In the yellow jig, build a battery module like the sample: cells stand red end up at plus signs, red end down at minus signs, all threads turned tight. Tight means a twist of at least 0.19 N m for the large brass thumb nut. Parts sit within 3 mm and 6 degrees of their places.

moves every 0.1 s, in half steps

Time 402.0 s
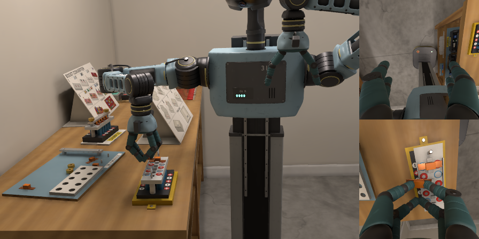C516 R469606520499600500598501480014t519485630i519515631m481505627r481494628e436557589 L575551514500600500402500521112t519566631i519434631m481434631r481566631e649513518

R566520503500466498500
hold
hold
hold
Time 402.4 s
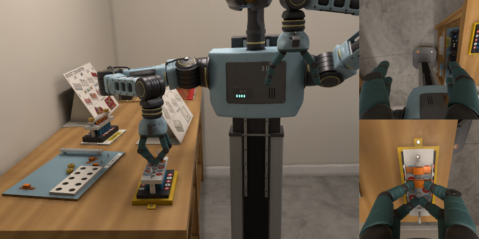C516 R475608520500600500600500491014t519485630i519515631m481505627r481494628e436558586 L575551514500600500402500521112t519566631i519434631m481434631r481566631e649513518

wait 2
R502504500
R502508500
R502512500
R502512500
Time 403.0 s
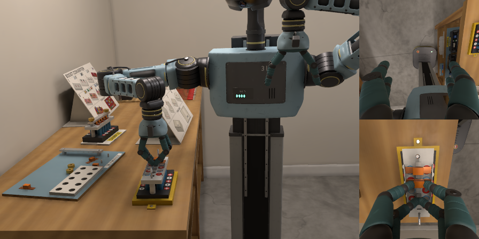C516 R475609520500600500600500491014t519485630i519515631m481505627r481494628e436559586 L575551514500600500402500521112t519566631i519434631m481434631r481566631e649513518

hold
hold
hold
hold
Rt500511496i499482492m500490495r500510495
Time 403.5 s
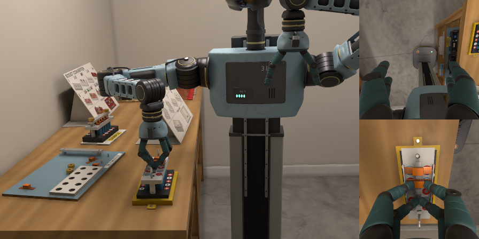C516 R475610520500600500600500491014t519485630i519515631m481505627r481494628e436559585 L575551514500600500402500521112t519566631i519434631m481434631r481566631e649513518

Rt500504499i500494498m500497499r500503499
R502498502t500499500i500501500m500501500r500499500
R502494502t500497500i500503500m500503500r500497500
R502476502t500495500i500505500m500505500r500495500
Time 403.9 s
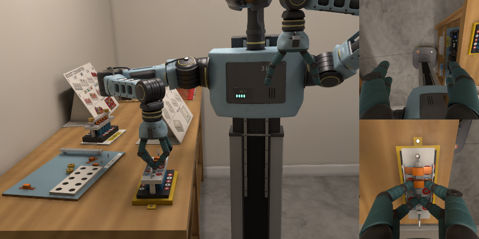C516 R475610520500600500600500491019t519482630i519518631m481507628r481492628e436559586 L575551514500600500402500521112t519566631i519434631m481434631r481566631e649513518

R498458502t500494500i500505500m500511502r500490502
R478450502t500497500m500512502r500489502
R451456503500502500500m500510502r500491502
R419462505496504500500r500494501
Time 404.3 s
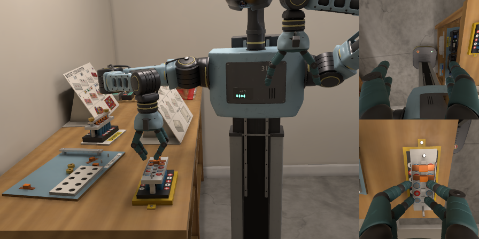C516 R471603520500600500600500490027t519478630i519522631m481519630r481481630e436557587 L575551514500600500402500521112t519566631i519434631m481434631r481566631e649513518

R393468507492506501500m500504501r500496501
R372474509488506503500t500500501
R360482509486506503500
R354492511484508502500
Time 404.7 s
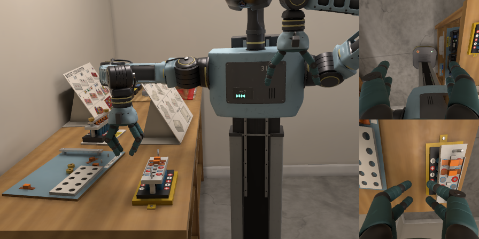C516 R451599521500600494599499487028t519478631i519522631m481522631r481478631e436553598 L575551514500600500402500521112t519566631i519434631m481434631r481566631e649513518

R350502510483508504500
R348512510483508504500
R348518510485508504500
R348522510485508504500
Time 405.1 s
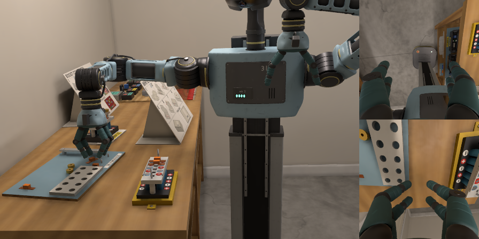C516 R426601522499599485599499483028t519478631i519522631m481522631r481478631e438550605 L575551514500600500402500521112t519566631i519434631m481434631r481566631e649513518

R348524510485508506500
R348528510483508506500
R348532510485508506500
R350540510485508506500
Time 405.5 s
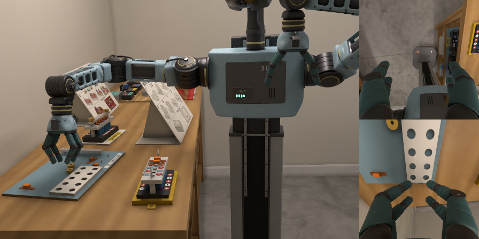C516 R402605523497597477598498479028t519478631i519522631m481522631r481478631e438550605 L575551514500600500402500521112t519566631i519434631m481434631r481566631e649513518

R350550510485508506500
R358562509489508507500
R366566508493508505500
R389566504
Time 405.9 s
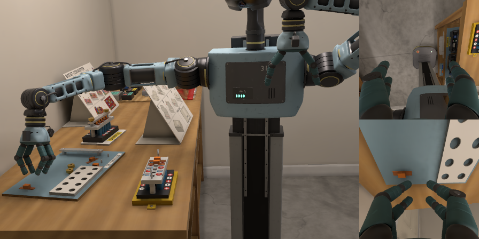C516 R379615524494596472597499475028t519478631i519522631m481522631r481478631e436555596 L575551514500600500402500521112t519566631i519434631m481434631r481566631e649513518

R415558503500506504500
R449542503
hold
R494508501
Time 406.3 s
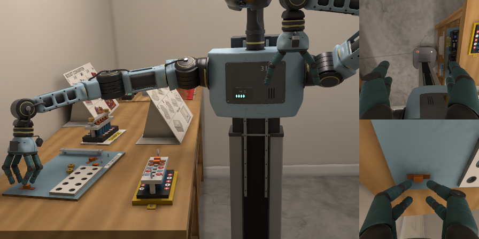C516 R370621524493596472596500474028t519478631i519522631m481522631r481478631e436561585 L575551513500600500402500521112t519566631i519434631m481434631r481566631e649513518

hold
hold
hold
R502514500t500506499i500495500m500496500r500504500
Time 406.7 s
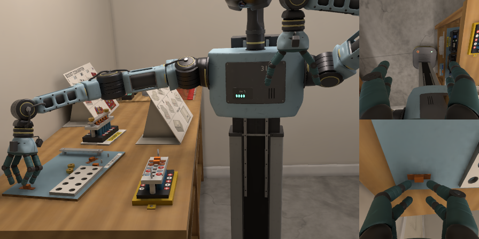C516 R370621524492596472596500473027t519478631i519522631m481522631r481478631e436561584 L575551514500600500402500521112t519566631i519434631m481434631r481566631e649513518

R504526500
R504526500t500506500i500495500r500504500
R504516502t500504500i500495500m500496500r500504500
Rt500499500i500498500m500496500r500504500
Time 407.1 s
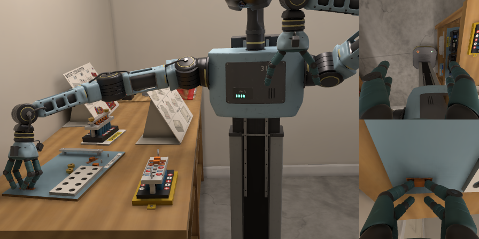C516 R370625524492596472596500473017t519484631i519517631m481517631r481483631e436562583 L575551514500600500402500521112t519566631i519434631m481434631r481566631e649513518

Ri500501500
Rt500505499i500494498m500496499r500504499
Rt500512496i500485494m500488495r500512495
R502490502t500517494i500477490m500481491r500520491
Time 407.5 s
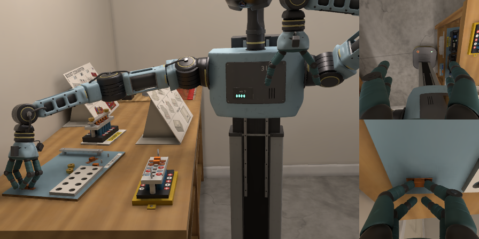C516 R370625524492596472596500473015t519485631i519516631m481509628r481491628e436562583 L575551514500600500402500521112t519566631i519434631m481434631r481566631e649513518

R506480501t500516493i500476489m500482491r500518491
R524464499500498500500t500516493i500475488
R551450495i500475489m500488494
R585438495500496500500t500510496i500483493m500495498r500505498
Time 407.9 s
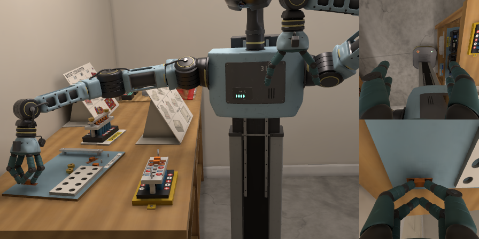C516 R374620523492596472597501474014t519486630i519516631m481506627r481495627e436560587 L575551513500600500402500521112t519566631i519434631m481434631r481566631e649513518

R611432494498494500500t500509497i500485495m500498499r500503499
R634434492t500510496i500482493m500495498r500505498
R648438492500492498500t500512496i500480492m500493497r500507497e512460578
R656446490500492498500t500513495i500478491m500491496r500509496e513470566
